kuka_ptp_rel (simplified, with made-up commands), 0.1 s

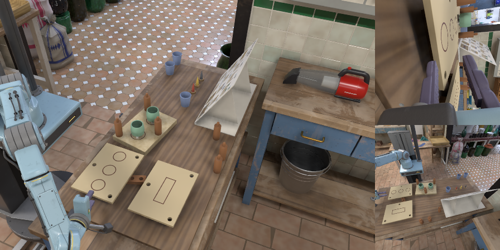R joints 40 73 3 65 -14 136 66, 522 -219 61, -22 94 -26, -7 25 96, 32. Torso joints 514. Base. Camera 1037 -729 1049, -25 69 -68, 93 37 4

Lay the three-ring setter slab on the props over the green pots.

PTP_REL {A1 0.32, A2 0.63, A3 -0.10, A4 0.02, A5 0.92, A6 -0.05, A7 -0.02}
